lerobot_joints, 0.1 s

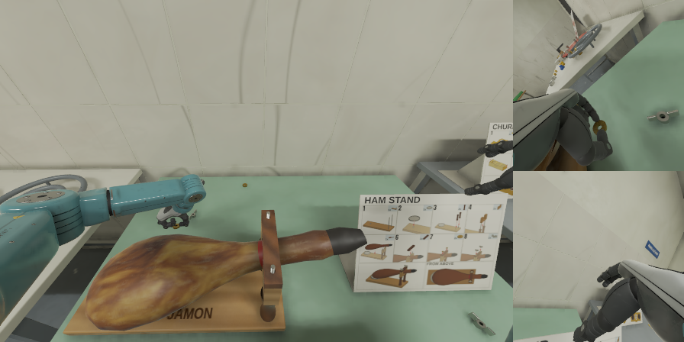R joints 40 19 17 123 18 -86 19, 566 -378 385, 63 11 -77, 74 -37 55, 90, tips 15 -6 124, 21 99 125, 4 99 125. L joints 70 49 -86 88 54 -105 150, 459 399 60, 0 -1 -100, 32 -95 2, 10, tips 17 -29 107, 18 -64 108, 6 -44 65. Torso joints 305. Base. Head 14 37. Camera 153 21 615, 77 19 -61, 24 -97 0
{"right_j1.pos": 40.1, "right_j2.pos": 19.0, "right_j3.pos": 17.5, "right_j4.pos": 123.2, "right_j5.pos": 17.9, "right_j6.pos": -85.7, "right_j7.pos": 18.7, "right_grip.pos": 94, "right_thumb_x.pos": 15.1, "right_thumb_y.pos": -5.7, "right_thumb_z.pos": 124.2, "right_index_x.pos": 21.5, "right_index_y.pos": 98.9, "right_index_z.pos": 125.4, "right_middle_x.pos": 3.8, "right_middle_y.pos": 99.2, "right_middle_z.pos": 125.0, "left_j1.pos": 69.9, "left_j2.pos": 49.4, "left_j3.pos": -85.6, "left_j4.pos": 88.4, "left_j5.pos": 54.5, "left_j6.pos": -104.8, "left_j7.pos": 150.2, "left_grip.pos": 10, "left_thumb_x.pos": 17.4, "left_thumb_y.pos": -29.0, "left_thumb_z.pos": 106.6, "left_index_x.pos": 17.9, "left_index_y.pos": -63.8, "left_index_z.pos": 107.7, "left_middle_x.pos": 6.3, "left_middle_y.pos": -43.7, "left_middle_z.pos": 65.1, "t1.pos": 305.2, "forward.pos": 0.0, "left.pos": 0.0, "turn_left.pos": 0.0, "pan.pos": 14.0, "tilt.pos": 37.2}

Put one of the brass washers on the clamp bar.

{"right_j1.pos": 40.1, "right_j2.pos": 19.0, "right_j3.pos": 17.4, "right_j4.pos": 123.2, "right_j5.pos": 17.9, "right_j6.pos": -85.7, "right_j7.pos": 18.7, "right_grip.pos": 94, "right_thumb_x.pos": 15.1, "right_thumb_y.pos": -5.7, "right_thumb_z.pos": 124.2, "right_index_x.pos": 21.5, "right_index_y.pos": 99.0, "right_index_z.pos": 125.4, "right_middle_x.pos": 3.9, "right_middle_y.pos": 99.4, "right_middle_z.pos": 125.0, "left_j1.pos": 72.1, "left_j2.pos": 50.9, "left_j3.pos": -82.3, "left_j4.pos": 93.2, "left_j5.pos": 56.1, "left_j6.pos": -104.2, "left_j7.pos": 148.9, "left_grip.pos": 0, "left_thumb_x.pos": 17.2, "left_thumb_y.pos": -31.6, "left_thumb_z.pos": 105.0, "left_index_x.pos": 17.8, "left_index_y.pos": -59.2, "left_index_z.pos": 106.6, "left_middle_x.pos": 6.3, "left_middle_y.pos": -43.7, "left_middle_z.pos": 65.8, "t1.pos": 305.4, "forward.pos": 0.0, "left.pos": -0.1, "turn_left.pos": 0.0, "pan.pos": 13.8, "tilt.pos": 37.2}
